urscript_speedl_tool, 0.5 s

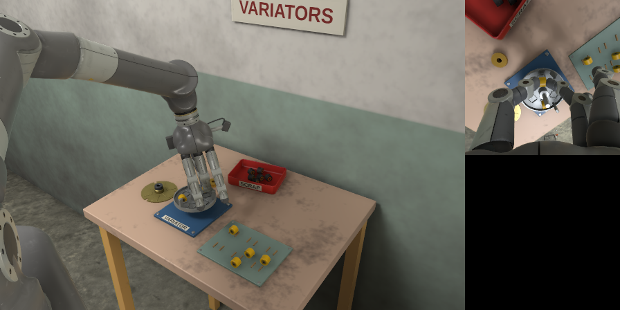R -88 588 871, 19 98 -11, 23 -15 -96, 9, tips 0 -16 175, 30 101 174, 0 16 177, -30 99 175. Camera 665, -1 50 87, 100 3 0

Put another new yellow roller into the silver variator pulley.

speedl(in_tool([-0.001, -0.003, 0.013, 0.00, 0.00, 0.00]), a=5)
rq_move(255)
set_thumb([0.000, 0.000, 0.000])
set_index([0.000, 0.000, 0.000])
set_middle([0.000, 0.000, 0.000])
set_ring([0.000, 0.000, 0.000])
